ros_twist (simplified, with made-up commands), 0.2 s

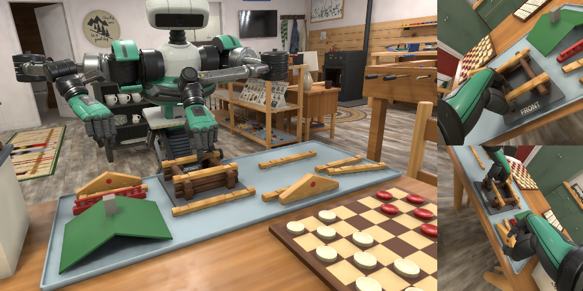R 424 -325 120, 0 0 -100, 82 57 0, 11, tips 15 28 124, 15 64 125, 7 43 74, -10 40 66, -21 39 60. L 519 -102 70, 1 -6 -100, -100 0 -1, 13, tips 15 -27 125, 15 -67 126, 7 -42 71, -10 -41 63, -22 -40 57. Base. Camera 1216 -326 340, -88 36 -32, 40 91 -6

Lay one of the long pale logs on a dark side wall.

right_twist: {linear: {x: 0.000, y: 0.000, z: 0.000}, angular: {x: 0.00, y: 0.00, z: 0.00}}
right_gripper: {position: 0.013}
right_thumb: {thumb_x: 0.000, thumb_y: -0.015, thumb_z: 0.008}
right_index: {index_x: 0.000, index_y: 0.024, index_z: 0.009}
right_middle: {middle_x: 0.000, middle_y: 0.005, middle_z: 0.005}
right_ring: {ring_x: 0.000, ring_y: 0.000, ring_z: 0.010}
right_little: {little_x: -0.001, little_y: 0.005, little_z: 0.005}
left_twist: {linear: {x: 0.001, y: -0.001, z: 0.003}, angular: {x: 0.00, y: 0.00, z: 0.00}}
left_gripper: {position: 0.013}
left_thumb: {thumb_x: 0.000, thumb_y: 0.000, thumb_z: 0.000}
left_index: {index_x: 0.000, index_y: 0.000, index_z: 0.000}
left_middle: {middle_x: 0.000, middle_y: 0.000, middle_z: 0.000}
left_ring: {ring_x: 0.000, ring_y: 0.000, ring_z: 0.005}
left_little: {little_x: 0.000, little_y: 0.000, little_z: 0.000}
cmd_vel: {linear: {x: 0.000, y: 0.000}, angular: {z: 0.00}}
